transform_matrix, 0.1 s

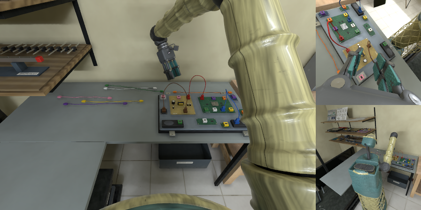R 794 -256 1088, -51 -28 -82, -49 87 1, 40. Base. Head -12 42. Camera 132 -19 1492, 72 -16 -67, -22 -98 0
matrix: -0.706 -0.493 -0.508 0.794 -0.408 0.870 -0.277 -0.256 0.579 0.012 -0.816 1.088; gripper: 0.040
base: 0.000 0.000 0.000
head: -0.217 0.739

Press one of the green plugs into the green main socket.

matrix: -0.555 -0.651 -0.518 0.844 -0.476 0.759 -0.444 -0.240 0.682 0.000 -0.731 1.064
